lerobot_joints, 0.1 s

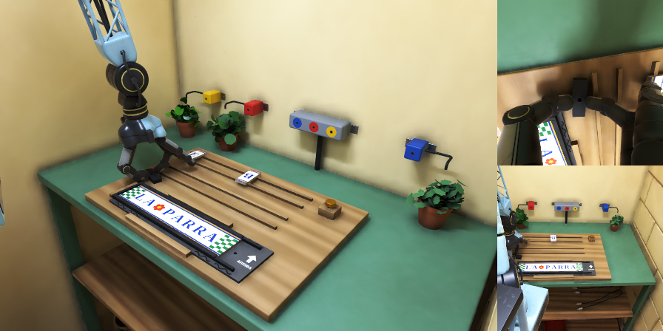R joints -32 35 -8 134 24 6 -3, 502 194 852, 11 1 -99, 99 9 11, 16, tips 0 -22 158, 30 112 168, 0 18 160, -30 112 167. Torso joints 541. Camera 231 -704 1330, 49 75 -45, 84 -55 1
{"j1.pos": -32.4, "j2.pos": 34.5, "j3.pos": -8.5, "j4.pos": 133.9, "j5.pos": 23.8, "j6.pos": 6.5, "j7.pos": -3.2, "grip.pos": 11, "thumb_x.pos": 0.0, "thumb_y.pos": -21.9, "thumb_z.pos": 157.8, "index_x.pos": 30.3, "index_y.pos": 111.9, "index_z.pos": 167.5, "middle_x.pos": 0.0, "middle_y.pos": 17.9, "middle_z.pos": 160.3, "ring_x.pos": -30.3, "ring_y.pos": 112.4, "ring_z.pos": 166.9, "t1.pos": 541.0}

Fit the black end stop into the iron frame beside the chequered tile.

{"j1.pos": -33.1, "j2.pos": 33.7, "j3.pos": -9.2, "j4.pos": 134.0, "j5.pos": 23.6, "j6.pos": 7.3, "j7.pos": -3.0, "grip.pos": 1, "thumb_x.pos": 0.0, "thumb_y.pos": -17.9, "thumb_z.pos": 155.8, "index_x.pos": 30.3, "index_y.pos": 116.2, "index_z.pos": 164.6, "middle_x.pos": 0.0, "middle_y.pos": 11.9, "middle_z.pos": 157.4, "ring_x.pos": -30.3, "ring_y.pos": 111.4, "ring_z.pos": 167.9, "t1.pos": 541.1}
